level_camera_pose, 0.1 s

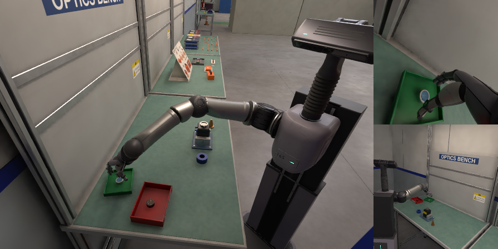R -268 654 580, 0 100 0, -89 0 45, 65, tips 13 -1 104, 20 75 105, 5 78 105, -8 34 55. Base. Camera 710, 2 56 83, 100 -3 0
R433664395500600500411500545065t500500500i500500500m500500500r500500500 B500500500

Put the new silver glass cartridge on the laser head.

R433666396500600500411500545052t500504500i500492500m500488500
